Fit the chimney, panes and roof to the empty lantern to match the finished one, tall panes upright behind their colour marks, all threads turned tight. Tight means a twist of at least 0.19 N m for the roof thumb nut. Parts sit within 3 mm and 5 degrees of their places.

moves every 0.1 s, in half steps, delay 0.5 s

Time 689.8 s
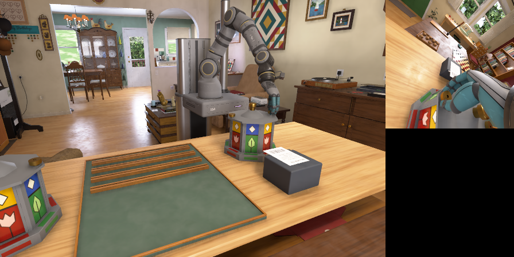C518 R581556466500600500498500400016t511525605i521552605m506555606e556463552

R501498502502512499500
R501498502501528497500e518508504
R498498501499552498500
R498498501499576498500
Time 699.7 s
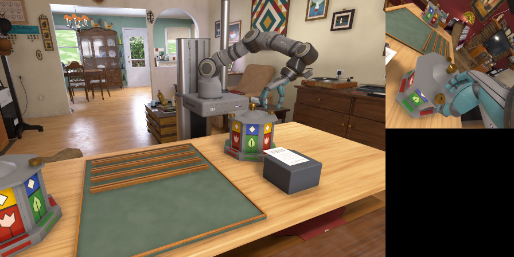C518 R580551466500600500401500512036t512515605i520563606m505564605e577489537

R500500500500472500500
R499500498500464500500
R497500499500456500500
R497500499500452500500
R498500501500448500500
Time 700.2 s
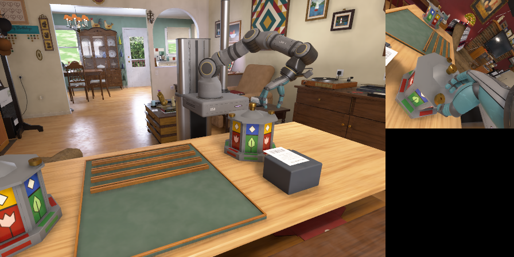C518 R580551466500600500400500510036t512515605i520563606m505564605e577488537

R500498500500448500500
R500498500500448500500
R497500499500450500500
R497500499500454500500
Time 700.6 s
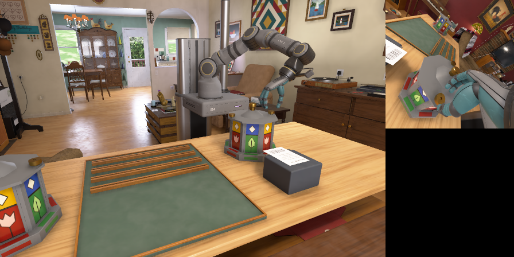C518 R580551466500600500400500493036t512515605i520563606m505564605e577485541

R497500499500460500500
R497500499500468500500
R499502498500476500500
R497512499500484500500
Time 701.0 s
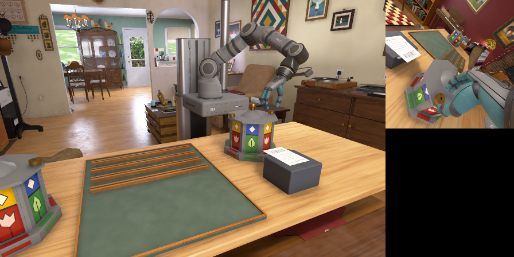C518 R580551466500600500406500466036t512515605i520563606m505564605e575480547

R497520499t500504500i500496500m500497500
R497526499t500509500i500491500m500492500
R500528500t500513500i500487500m500488500
Rt500503500i500498500m500498500
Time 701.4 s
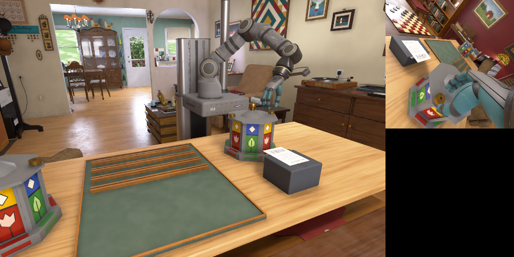C518 R580551466500600500416500446036t512515605i520563606m505564605e573476550

Rt501507498i500496499m500497499
R497506499t501508497
Rt501510497i499494498m500495498
Rt500510498i499494499
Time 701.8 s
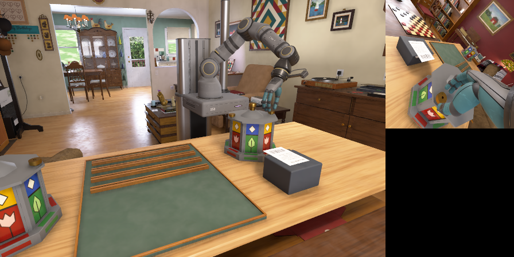C518 R580553466500600500420500440030t512518605i520560606m505561605e573475551

Rt500511497i499493498
Rt501512497m500495499
Rt501513497i499493498
Rt501514496m500495498
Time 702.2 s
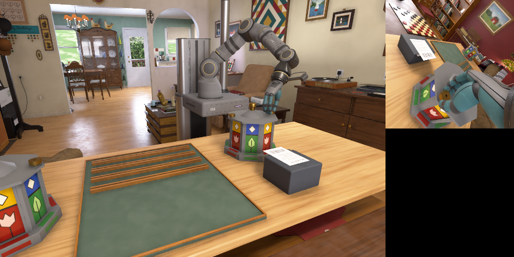C518 R580556466500600500420500440019t513524604i520555606m505556605e573476551

Rt501516496i499492498m499494498
hold
Rt501518494i498491497
Rm500493497
R497500499500506500500t501519493i498490497
R497500499500516500500t501520493m500492497
R497500499500530500500t501521492i499489496
R499500498500540500500t502522492i498489496m500491496
R500502500502548499500t502523491i498489496m500490496
R500500500502552499500
R498500501502552499500t505524490i498488496m499489495
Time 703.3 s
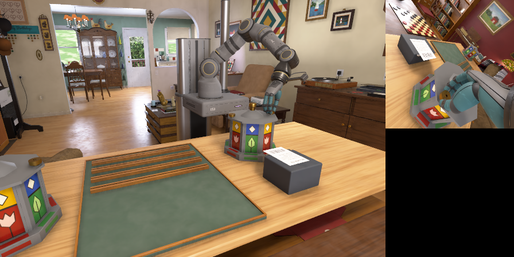C518 R580556466500600500420500440017t513524604i520554605m505554605e573476550

R498500501500552500500t506525490m499488495
R498500501500552500500t508525489i497487495m499487494
R496500502500554500500t509526489i496487495
R496500502500554500500t511527489i496486495m500486494
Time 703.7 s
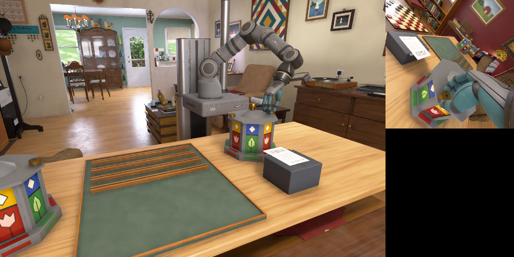C518 R580556466500600500411500455016t511525604i520553605m505555605e576479548

R496500502500554500500t512527488
R498500501500554500500t513528487i497485494
R499500498502552499500
R499500498502546499500t515528487m498487494
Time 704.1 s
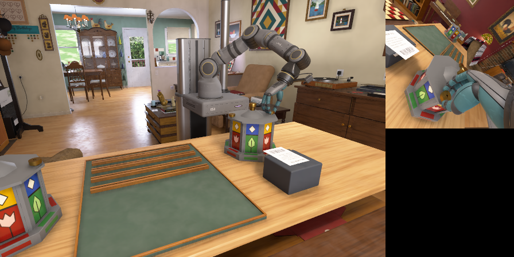C518 R581556466500600500402500481014t507527603i522552605m505554605e578485543

R499500498502536499500
R498500501500524500500t518527487i496485494m498486493
R497498499500512500500t513521492i497489496m499490495
R496498497500498500500t505507499i498496499m501498500
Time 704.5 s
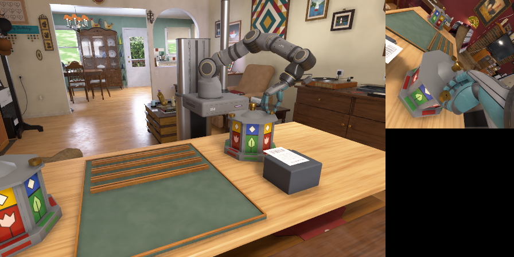C518 R580556466500600500400500509013t506527603i521552605m506553604e578490537

R496498497500488500500t500499500i499500500m501503501
R498498496500480500500t500498500i499501500m501503501
R499498498500476500500t501498500i500501500m501503500
R499496498t501498500i500502500m501503500
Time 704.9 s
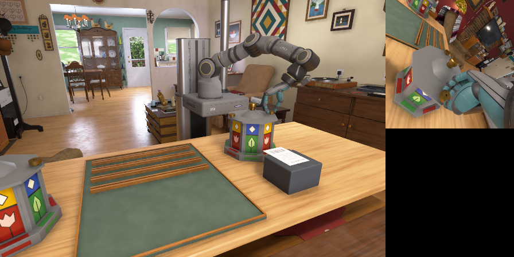C518 R580556466500600500404500529011t505529602i522552605m505552604e577494532

R499494498t502494501i500504500m500505500
R497486499t506493501i499505499m500506500
R497480499t506495501i499503500m499503500
R498474501t506493501i499506500m500506500
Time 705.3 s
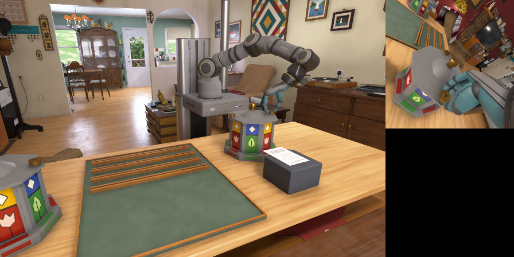C518 R580556466500600500404500527015t503526603i522554605m505554605e577493533

R500474500m500503501
R500480500i499504500m500502500
Rt501499500
hold
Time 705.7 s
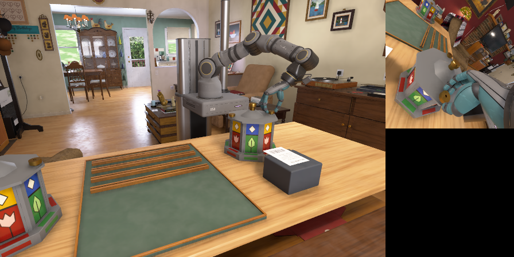C518 R580555466500600500402500519024t506522603i522557605m506559605e578492534

Rt501500500
hold
hold
R497492499
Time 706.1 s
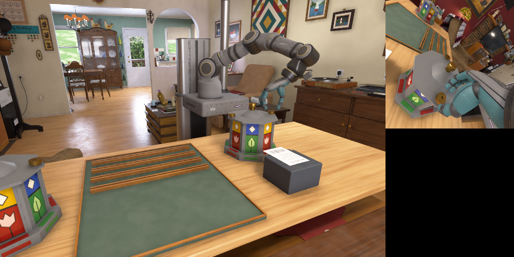C518 R580552466500600500402500519035t512515604i521563605m506564605e577490535

R497482499
R497464499
R497448499499498498500
R496432502499494498500
R495424507499488498500t500497500i500503500m500503500
R491424514502482499500t500491500i500509500m500509500
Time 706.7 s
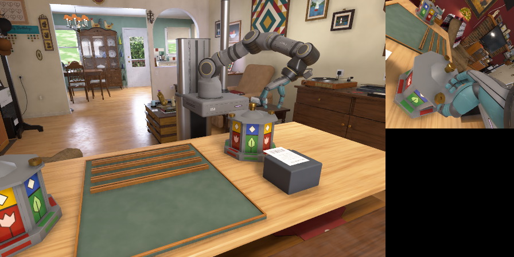C518 R580551466500600500402500519036t513515604i520564605m505563605e577490535

R489430519500474500500t500486500i500514500m500514500e489456544
R487438523500468500500t500483500i500514500m500517500
R484446526500462500500t500482499i500514500m500518500
R482452527500460500500t500487499i500510500m500513500
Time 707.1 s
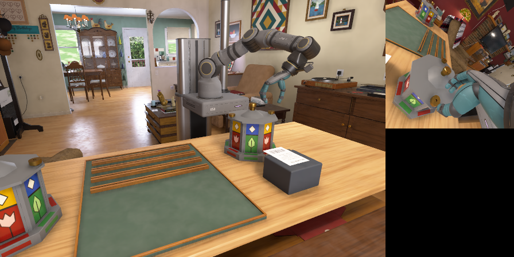C518 R580544466500600500402500518036t513515604i520564605m505563605e576487535

R482458527501462502500
R485464523501466502500i500504499
R488470520501470502500
R491478514500478500500
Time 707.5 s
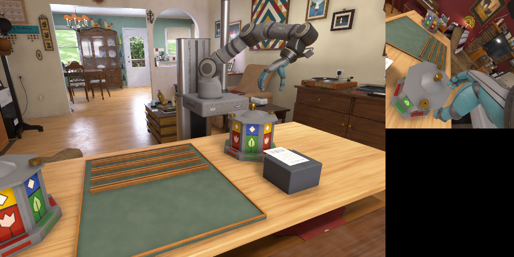C518 R579533468501600500400501506061t512503605i520577605m506577605e574481541

R493484508500484500500
R494492505
hold
hold
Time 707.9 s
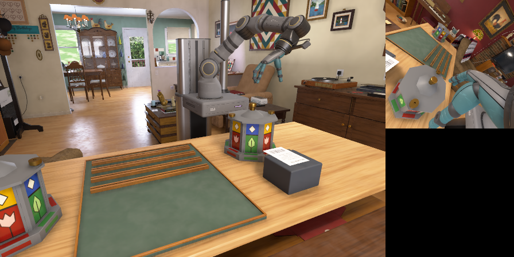C518 R577526473500600500401500486081t512490603i520587605m506589605e569473550

hold
hold
hold
hold
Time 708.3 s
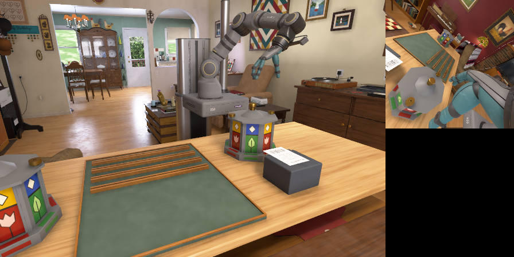C518 R576523475500600500403500476081t512490603i520589604m506589605e566469554

hold
hold
hold
hold
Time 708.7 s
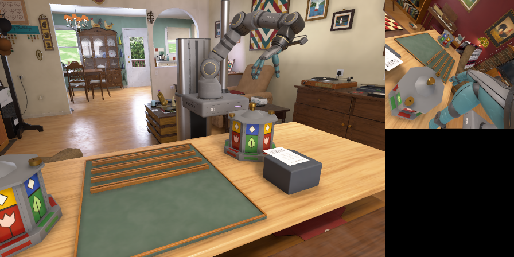C518 R576523475500600500403500475081t512490603i520589604m506589605e565468554

hold
hold
hold
hold
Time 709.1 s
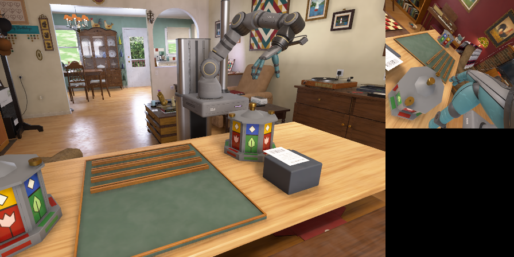C518 R576523475500600500403500475081t512490603i520589604m506589605e565469554

done
